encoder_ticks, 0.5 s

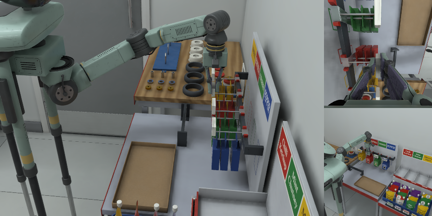R joints -38 109 73 66 79 111 56, 812 20 302, 3 -1 -100, -100 -1 -3, 12. Torso joints 615. Base. Camera 767 -1146 918, -11 85 -52, 99 12 0
1620,3289,2875,2804,2944,3312,2681,12,615,0,0,2048

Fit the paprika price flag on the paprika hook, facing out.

1619,3289,2875,2806,2944,3312,2680,30,615,0,0,2048
